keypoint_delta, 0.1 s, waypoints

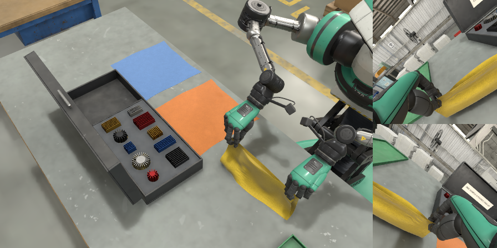R 133 899 683, -18 97 -15, -77 -23 -59, 0, tips 15 36 125, 23 49 125, 7 51 125, -10 43 56, -22 42 51. L 275 900 499, -17 97 -15, 77 23 60, 0, tips 15 -35 125, 24 -49 125, 6 -48 126, -10 -43 56, -22 -42 51. Base. Camera 1003, -2 76 65, 100 2 0

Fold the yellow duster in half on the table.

R516518513504500503504500503t505536483i496484493m497485491r500500500l501498501 L517517512503501503503502503t505463482i495518491m499517489r500500500l501500500
